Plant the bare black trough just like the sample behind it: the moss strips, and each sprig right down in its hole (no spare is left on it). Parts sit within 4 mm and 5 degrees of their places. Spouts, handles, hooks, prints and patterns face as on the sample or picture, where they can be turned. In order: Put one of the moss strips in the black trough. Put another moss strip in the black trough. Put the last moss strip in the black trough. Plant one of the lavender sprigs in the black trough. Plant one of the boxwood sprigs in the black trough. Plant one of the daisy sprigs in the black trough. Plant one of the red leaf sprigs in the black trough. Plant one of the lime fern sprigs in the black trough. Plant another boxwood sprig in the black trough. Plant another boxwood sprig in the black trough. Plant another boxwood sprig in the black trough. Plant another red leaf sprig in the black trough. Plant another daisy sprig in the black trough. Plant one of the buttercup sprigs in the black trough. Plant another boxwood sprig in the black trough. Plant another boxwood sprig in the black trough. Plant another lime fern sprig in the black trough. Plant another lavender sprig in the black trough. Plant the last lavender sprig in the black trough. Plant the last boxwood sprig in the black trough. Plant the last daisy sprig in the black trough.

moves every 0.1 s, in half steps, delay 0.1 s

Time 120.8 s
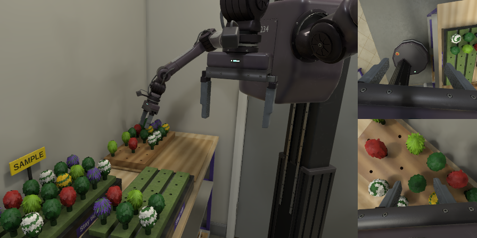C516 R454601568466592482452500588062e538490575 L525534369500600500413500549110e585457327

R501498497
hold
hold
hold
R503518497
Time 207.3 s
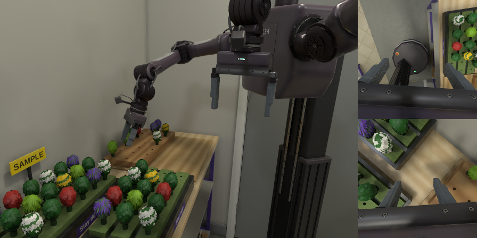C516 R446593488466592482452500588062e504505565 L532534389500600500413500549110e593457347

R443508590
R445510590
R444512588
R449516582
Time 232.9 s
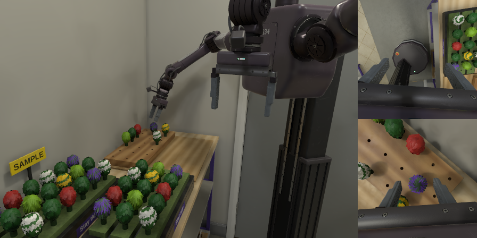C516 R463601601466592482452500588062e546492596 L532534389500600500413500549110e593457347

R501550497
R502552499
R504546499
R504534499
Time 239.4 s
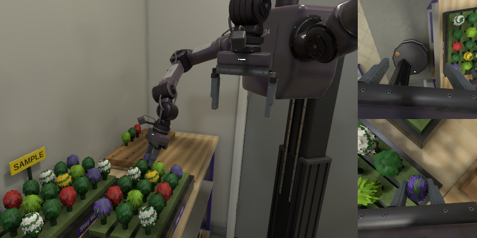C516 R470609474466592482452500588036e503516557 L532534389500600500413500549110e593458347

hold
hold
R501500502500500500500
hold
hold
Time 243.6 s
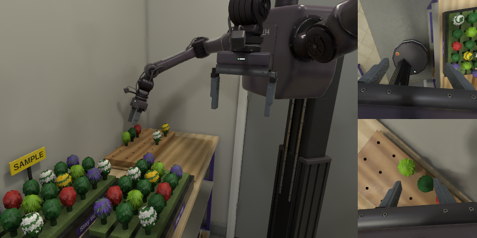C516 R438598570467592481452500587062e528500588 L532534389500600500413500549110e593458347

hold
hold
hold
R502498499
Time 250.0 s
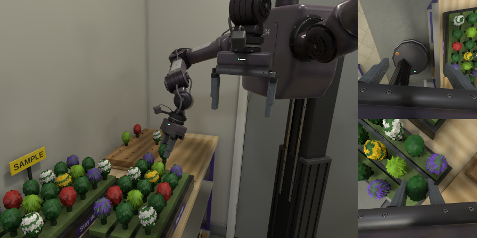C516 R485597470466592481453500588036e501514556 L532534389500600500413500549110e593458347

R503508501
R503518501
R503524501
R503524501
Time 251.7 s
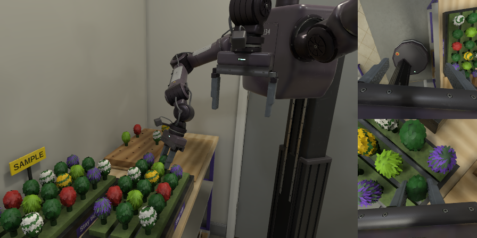C516 R485609470465592481453500588036e503519555 L532534389500600500413500549110e593457347

hold
R503498501
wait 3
R501498502500500500526
hold
hold
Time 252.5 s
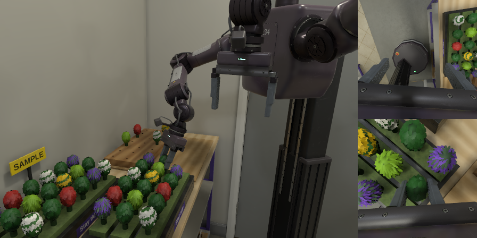C516 R485609470466592481453500588036e503519555 L532534389500600500413500549110e593458347

hold
hold
hold
hold
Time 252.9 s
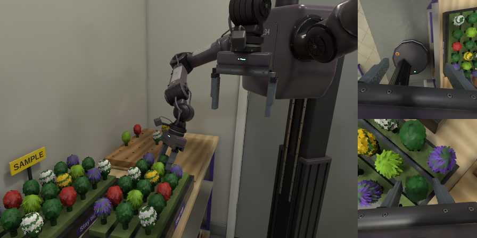C516 R485609470466592481453500588062e503519555 L532534389500600500413500549110e593458347

R503486501
R503462501
R501434504
R501414508
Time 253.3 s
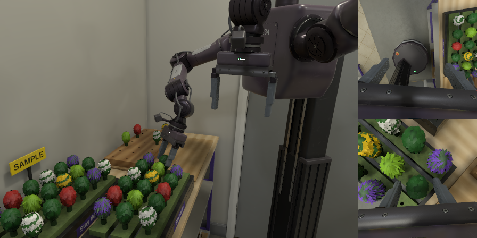C516 R485603470466592481453500588062e503518556 L532534389500600500413500549110e593458347

R497420533e501460527
R493444568e524456562
R489472593e550462586
R488492602e566466589
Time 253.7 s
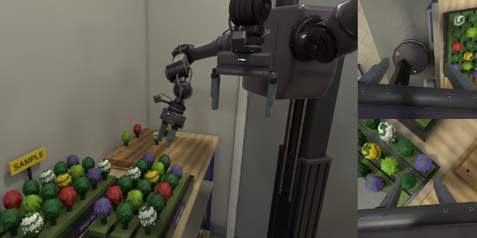C516 R483588480465592482453500588062e505510564 L532534388500600500413500549110e593458347

R486504605
R486510603502498499500
R487512600
R485512601500500500500
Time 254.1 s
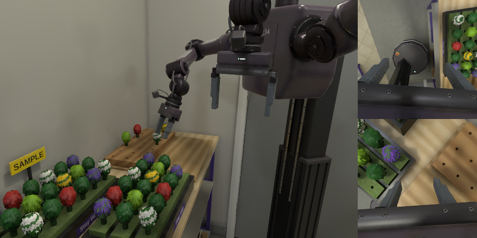C516 R480589502466592482452500588062e521503583 L532534389500600500413500549110e593458347

R485514601
R487512600
R488512602
R488512602
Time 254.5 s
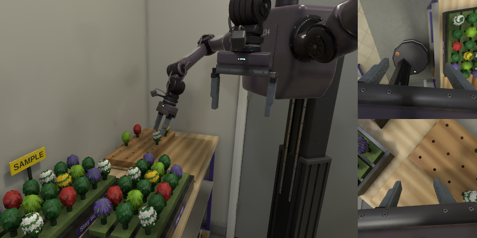C516 R477592525466592482452500588062e537496593 L532534389500600500413500549110e593458347

R487512600
R486510598
R486512598
R487516596
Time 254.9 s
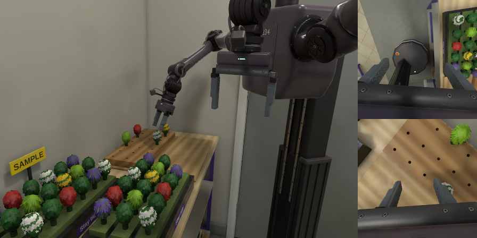C516 R474595544466592482452500588062e548490596 L532534389500600500413500549110e593458347

R490522580
R494526555
R498520530
hold
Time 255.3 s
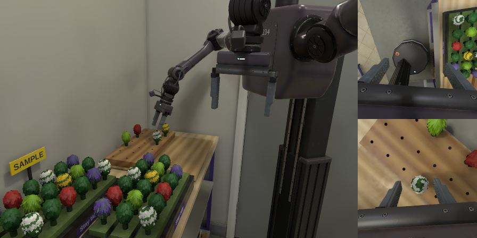C516 R471601563466592481452500588062e550489596 L532534389500600500413500549110e593458347

hold
R503498497
hold
hold
R503498497
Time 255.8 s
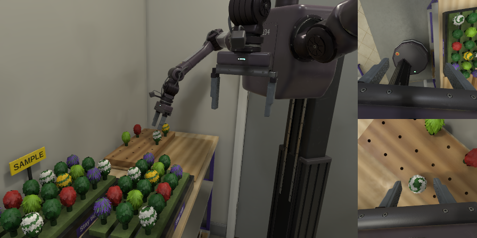C516 R471601563466592482452500588062e550489596 L532534389500600500413500549110e593458347

hold
R503498497
hold
hold
R502520499
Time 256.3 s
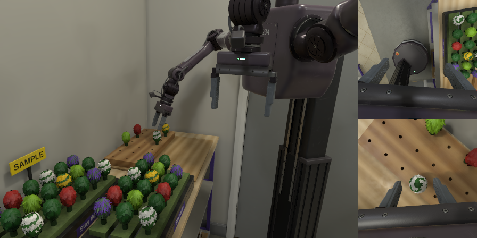C516 R471601563466592482452500588062e550489596 L532534389500600500413500549110e593457347

R502540499
R502550499
R500552500
R502546499
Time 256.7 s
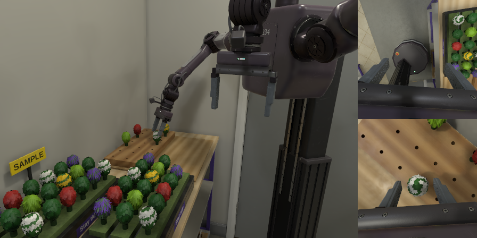C516 R471610563466592482452500588062e546492595 L532534389500600500413500549110e593457347

R504534499
R504516499
hold
hold
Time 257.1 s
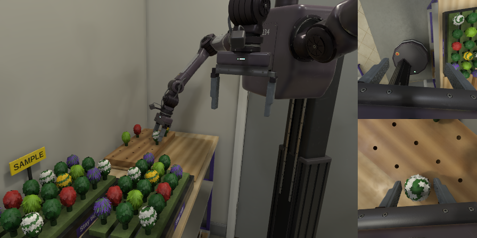C516 R471617563466592482452500588062e542496594 L532534389500600500413500549110e593458347

R502498499
hold
R502498499500498500471
hold
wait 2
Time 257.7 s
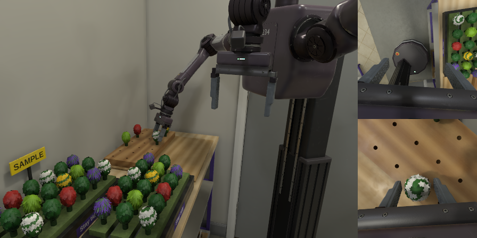C516 R471617563466592481451500587062e541496594 L532534389500600500413500549110e593458347

hold
hold
R502482499
R502452499
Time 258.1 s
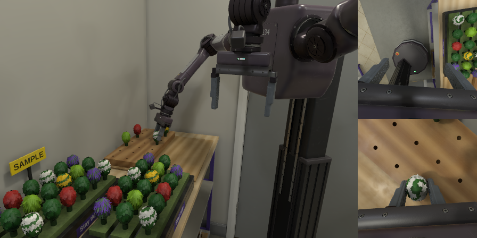C516 R471617563466592481451500587038e541496594 L532534389500600500413500549110e593458347

R504424492
R507408483500500500496e545472512
R509414459e536484511
R514440425
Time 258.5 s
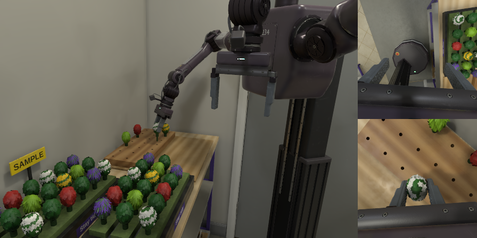C516 R471602561466592481451500587037e549490596 L532534389500600500413500549110e593458347

R516466403
R519488393
R519494391
R521498391
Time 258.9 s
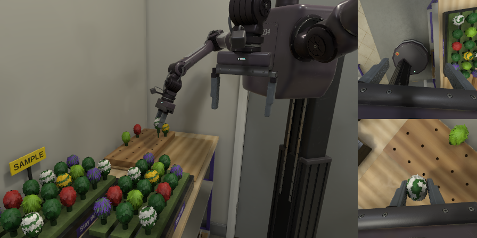C516 R474593545466592481452500587036e548490596 L532534389500600500413500549110e593457347

R523500392
R526500393
R528498394
R528498394
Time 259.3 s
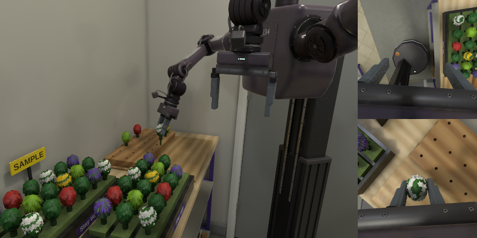C516 R479593518466592481452500587036e535497592 L532534389500600500413500549110e593457347

R531500396e418538442
R535500396
R540500399
R547500400500502500500
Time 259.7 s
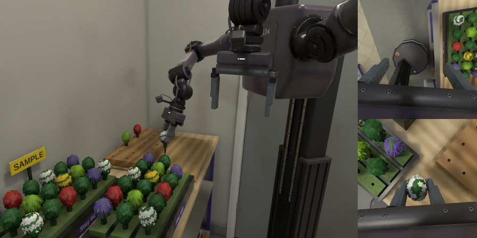C516 R485593495466592481451500587036e518506580 L532534389500600500413500549110e593457347

R551500403e427540396
R554502407
R548510421
R539520442
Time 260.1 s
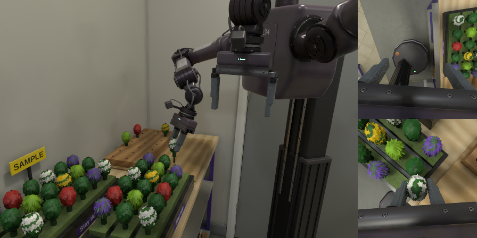C516 R496594474466592482452500588036e503515558 L532534389500600500413500549110e593458347

R524518466
R511508490
hold
hold
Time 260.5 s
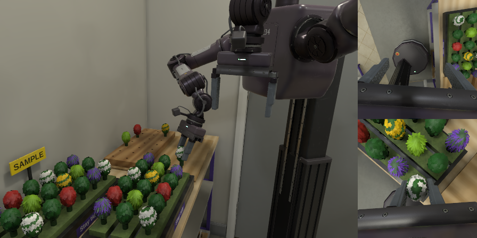C516 R501597465466592482452500588036e500521547 L532534388500600500413500549110e593458347

hold
hold
hold
R499500503
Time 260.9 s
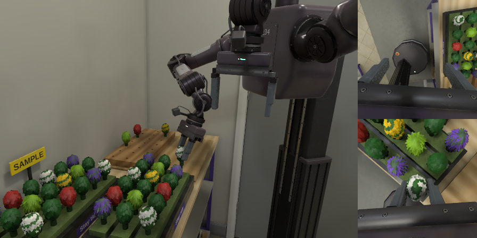C516 R501597465466592482452500588036e500521548 L532534389500600500413500549110e593458347

R499500504
hold
hold
R501498502
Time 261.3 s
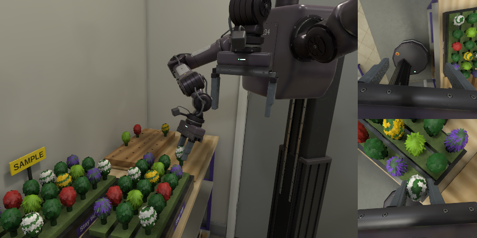C516 R501598465466592482452500588036e500521548 L532534389500600500413500549110e593458347

R501500502
R503508501
R503516501
R503522501
R503524503
